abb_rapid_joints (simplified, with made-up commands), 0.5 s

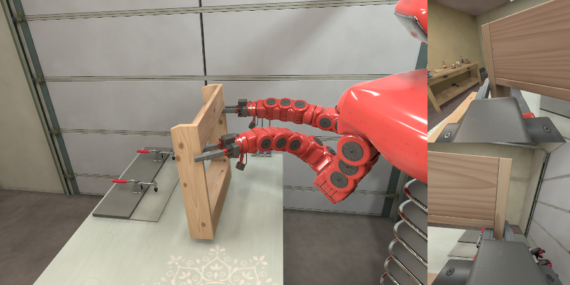R joints -15 29 -16 2 70 -7 -70, 694 448 381, 41 91 -2, 91 -41 1, 18. L joints 31 10 -36 36 -109 -11 1, 330 610 380, -11 99 -2, 99 11 -1, 37. Torso joints 727. Camera -546 738 874, 87 -19 -46, -24 -97 -6
T_ROB_R: MoveAbsJ [-14.6,29.2,-15.7,2.0,69.6,-7.0,-70.5], v10, fine, tool0;
T_ROB_R: g_MoveTo 17.5;
T_ROB_L: MoveAbsJ [30.9,10.3,-35.7,36.1,-109.2,-10.9,1.0], v10, fine, tool0;
T_ROB_L: g_MoveTo 37.1;
Set_torso [727.0];

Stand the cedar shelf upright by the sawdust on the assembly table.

T_ROB_R: MoveAbsJ [-10.9,31.3,-23.8,0.0,70.3,-2.9,-67.4], v200, fine, tool0;
T_ROB_R: g_MoveTo 16.8;
T_ROB_L: MoveAbsJ [62.9,11.1,-29.0,33.7,-51.3,-18.3,-29.9], v300, fine, tool0;
T_ROB_L: g_MoveTo 33.6;
